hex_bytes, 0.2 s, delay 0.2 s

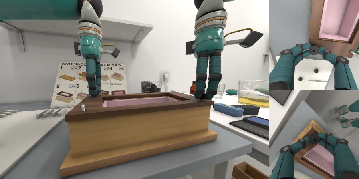R 181 42 236, 1 100 0, -49 1 -87, 21, tips 0 -20 145, 12 18 146, -12 19 146. L -126 43 276, -1 100 1, 32 1 -95, 21, tips 0 20 145, 12 -17 146, -12 -18 146. Base. Head 7 9. Camera 174, 0 15 99, 100 0 0

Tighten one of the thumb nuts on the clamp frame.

8137F58027EE809D7BF348008008008008008008008008007F98097FF801812D92F328008128048007F780E8007EF7FF800800800800800
